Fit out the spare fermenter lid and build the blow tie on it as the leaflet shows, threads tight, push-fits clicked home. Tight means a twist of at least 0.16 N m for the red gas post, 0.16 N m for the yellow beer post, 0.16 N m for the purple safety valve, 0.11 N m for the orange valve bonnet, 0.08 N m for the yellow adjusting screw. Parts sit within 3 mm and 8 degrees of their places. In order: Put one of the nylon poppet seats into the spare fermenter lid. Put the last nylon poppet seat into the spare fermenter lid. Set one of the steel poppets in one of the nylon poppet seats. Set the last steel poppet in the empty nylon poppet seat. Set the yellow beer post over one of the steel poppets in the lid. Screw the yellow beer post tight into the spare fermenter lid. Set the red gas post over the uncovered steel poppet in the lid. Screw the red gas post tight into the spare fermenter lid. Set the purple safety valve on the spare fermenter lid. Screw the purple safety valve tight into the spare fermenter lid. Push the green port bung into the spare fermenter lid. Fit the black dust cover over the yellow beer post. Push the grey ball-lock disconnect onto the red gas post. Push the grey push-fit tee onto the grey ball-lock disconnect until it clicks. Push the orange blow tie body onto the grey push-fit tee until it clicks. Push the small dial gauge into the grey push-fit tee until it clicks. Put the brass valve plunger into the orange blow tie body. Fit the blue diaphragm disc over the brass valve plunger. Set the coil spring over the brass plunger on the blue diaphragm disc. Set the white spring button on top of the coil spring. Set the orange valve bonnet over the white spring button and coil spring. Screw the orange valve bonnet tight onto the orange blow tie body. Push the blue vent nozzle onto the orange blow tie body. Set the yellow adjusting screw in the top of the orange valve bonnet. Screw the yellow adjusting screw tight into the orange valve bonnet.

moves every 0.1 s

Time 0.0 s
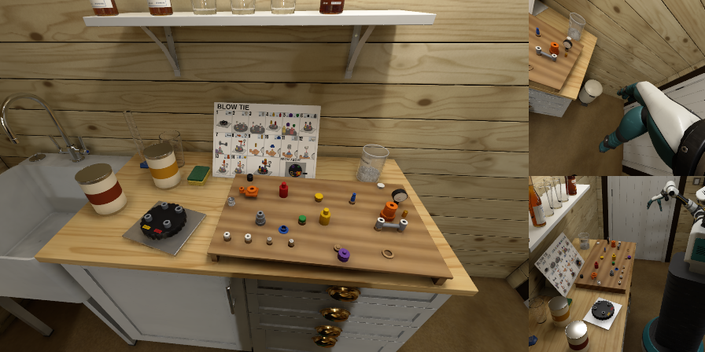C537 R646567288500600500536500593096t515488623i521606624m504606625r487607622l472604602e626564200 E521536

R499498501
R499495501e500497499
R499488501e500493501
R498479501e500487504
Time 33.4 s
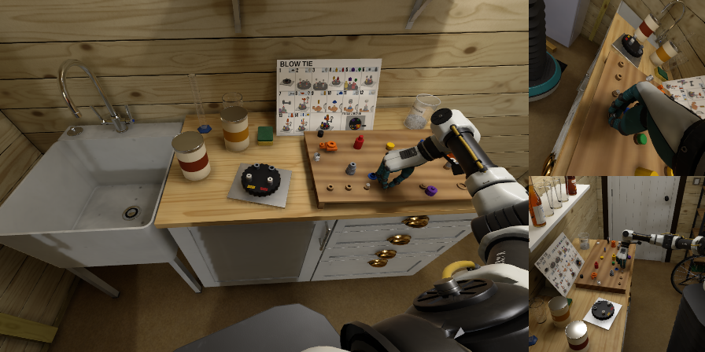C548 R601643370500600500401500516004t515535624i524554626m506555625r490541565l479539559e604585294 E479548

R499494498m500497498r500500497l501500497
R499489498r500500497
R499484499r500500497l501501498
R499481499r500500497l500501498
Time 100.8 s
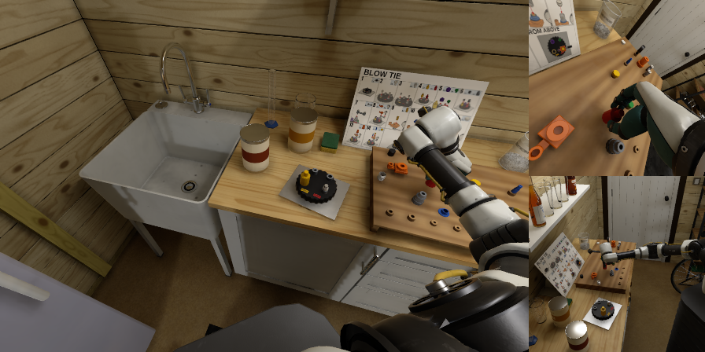C548 R633632368500600500600500493023t515527624i523565625m506565625r490541557l479541552e604591288 E479548

R476490504500488500500
R468495505500483500500i500495499r500502499
R462497506500481500500
R458497507500481500500
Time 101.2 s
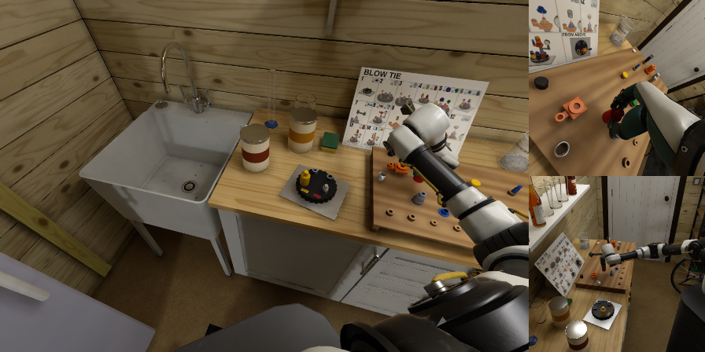C548 R621630370500600500599500513022t515527624i524564625m506565625r490543556l478542551e605592286 E479548

R457497508500481500500
R456496508500481500500
R456497508500481500500
R458497508500481500500
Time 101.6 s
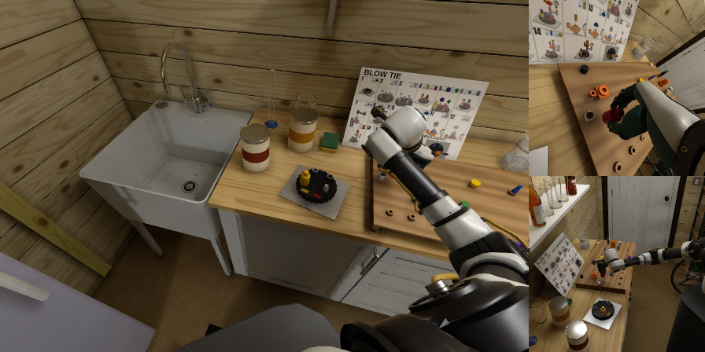C548 R604629374501600500592500539022t515527624i524564625m506565625r490543556l478542551e598601287 E479548

R458497508500481500500
R462497506500481500500
R467497504500481500500
R471497502500481499500
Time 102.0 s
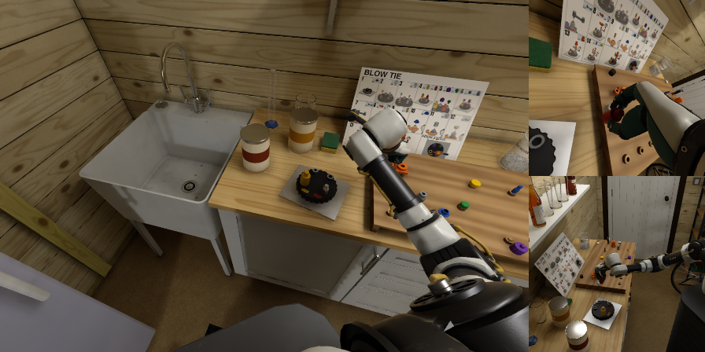C548 R588628376501600500578499563022t515527624i524564625m506565625r490543556l478542551e590608288 E479548

R472497501500482500500
R472497499500482500500
R472497497500481500500
R472497495500481500500
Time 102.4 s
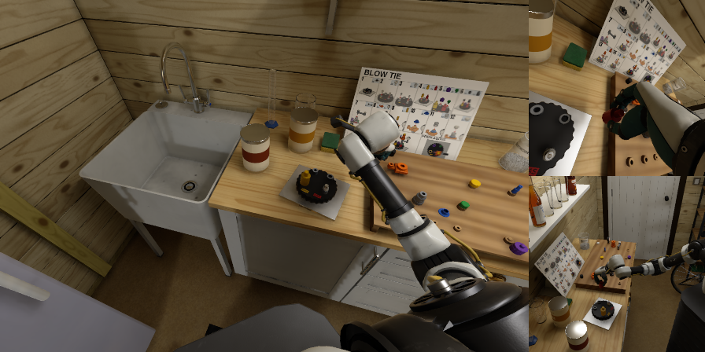C548 R577628376502600500559499581022t515527624i524564625m506565625r490543556l478542551e587611286 E479548

R473496494500481500500
R473496493500481500500
R474496492500481500500
R476496491500481500500
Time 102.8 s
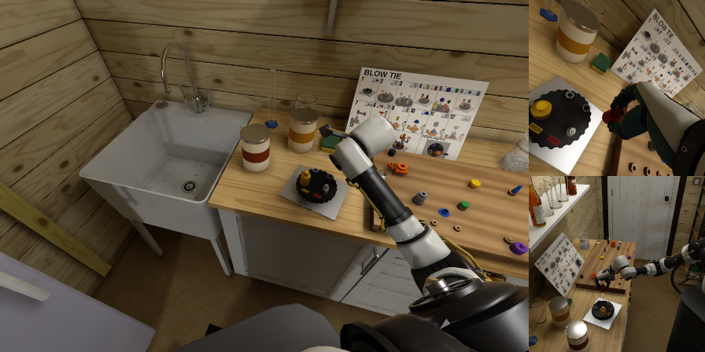C548 R567627374502600500535499594022t515527624i524564625m506565625r490543556l478542551e587613284 E479548

R478496491500481500500
R479497492500481500500
R480497492499482500500
R482497493499482500500
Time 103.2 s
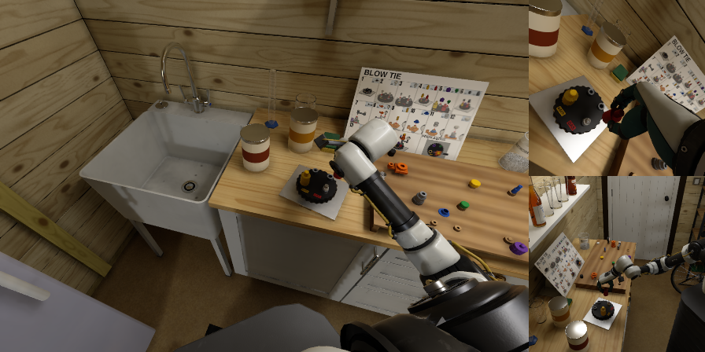C548 R558626371503600501508499600022t515527624i524564625m506565625r490543556l478542551e590612282 E479548

R486497495500482500500
R490502496500487501500
R490507496500493501500i499494498m501493497
R491509497
